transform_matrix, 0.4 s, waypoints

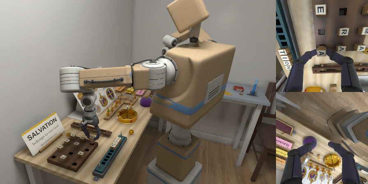R 323 -280 219, 0 0 -100, -77 63 0, 34, tips 0 -26 146, 0 25 147. L 347 351 69, 0 0 -100, 92 38 0, 19, tips 0 17 145, 0 -19 146. Base. Camera -356 808 725, 59 -69 -42, -75 -66 4
right matrix: -0.633 -0.774 0.002 0.323 -0.774 0.633 -0.003 -0.280 0.001 -0.004 -1.000 0.219; gripper: 0.034; thumb: 0.000 -0.026 0.146; index: 0.000 0.025 0.147
left matrix: -0.381 0.925 0.000 0.347 0.925 0.381 -0.001 0.351 -0.001 0.000 -1.000 0.069; gripper: 0.019; thumb: 0.000 0.017 0.145; index: 0.000 -0.019 0.146
base: 0.000 0.000 0.000

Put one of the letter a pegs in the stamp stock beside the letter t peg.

right matrix: -0.633 -0.774 0.003 0.323 -0.774 0.633 -0.002 -0.280 0.000 -0.004 -1.000 0.219
left matrix: -0.381 0.925 -0.002 0.295 0.925 0.381 0.001 0.337 0.001 -0.002 -1.000 0.104; gripper: 0.005; thumb: 0.000 -0.004 0.136; index: 0.000 0.014 0.130
